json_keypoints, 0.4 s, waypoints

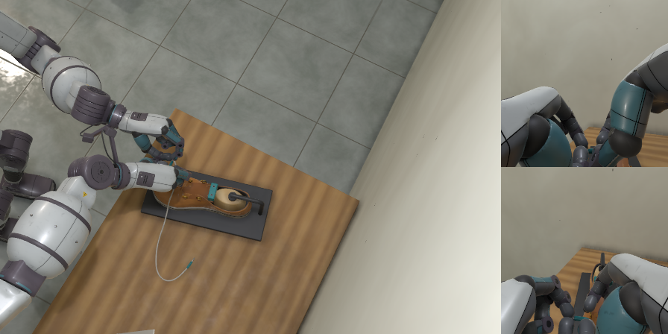R 703 -14 133, 14 50 -85, 98 -18 5, 3, tips 24 41 133, 27 75 135, 9 55 92. L 705 12 132, 62 -41 -67, -79 -34 -51, 0, tips 24 -50 132, 27 -66 136, 9 -54 82. Base. Camera 935 -516 1613, -2 35 -94, 98 19 5
{"right": {"points": [686.9, -74.6, 235.0, 692.0, -12.0, 132.1, 714.8, -16.2, 133.3], "thumb": [24.4, 41.2, 133.3], "index": [26.8, 74.9, 135.0], "middle": [8.7, 54.7, 92.5]}, "left": {"points": [631.3, 61.3, 213.0, 697.2, 8.8, 127.0, 712.9, 15.7, 137.2], "thumb": [23.8, -49.9, 131.6], "index": [27.5, -66.2, 136.4], "middle": [9.1, -54.5, 82.3]}, "base": [0.0, 0.0, 0.000]}

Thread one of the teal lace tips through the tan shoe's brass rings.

{"right": {"points": [686.7, -73.0, 234.5, 692.5, -10.5, 131.7, 714.2, -14.5, 132.8], "thumb": [24.3, 42.7, 133.3], "index": [26.9, 73.4, 135.0], "middle": [8.7, 54.6, 92.2]}, "left": {"points": [630.0, 62.1, 212.6, 696.5, 9.7, 126.9, 712.2, 16.6, 137.2], "thumb": [24.5, -51.8, 131.3], "index": [28.3, -61.6, 133.4], "middle": [9.0, -54.5, 82.8]}, "base": [0.0, -0.1, 0.000]}
